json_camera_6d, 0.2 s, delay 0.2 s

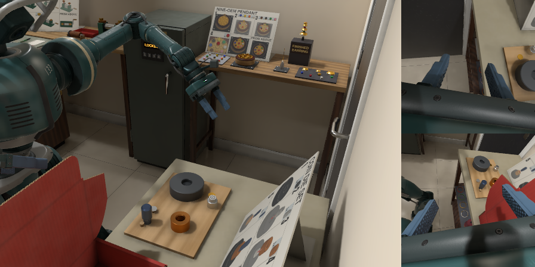R -365 68 735, 56 14 82, 83 -14 -54, 110. L 63 -75 1171, 57 82 3, -62 46 -64, 62. Camera 700, 3 -87 -50
{"right": {"position": [-0.365, 0.068, 0.735], "rotation": [-0.042, -0.980, 0.195, 0.826, -0.144, -0.545], "gripper": 0.110}, "left": {"position": [0.063, -0.075, 1.171], "rotation": [0.541, -0.348, -0.765, -0.616, 0.456, -0.643], "gripper": 0.062}}

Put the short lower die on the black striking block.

{"right": {"position": [-0.365, 0.068, 0.735], "rotation": [-0.041, -0.980, 0.195, 0.826, -0.143, -0.545], "gripper": 0.110}, "left": {"position": [0.033, -0.053, 1.196], "rotation": [0.513, -0.362, -0.778, -0.679, 0.383, -0.627], "gripper": 0.062}}
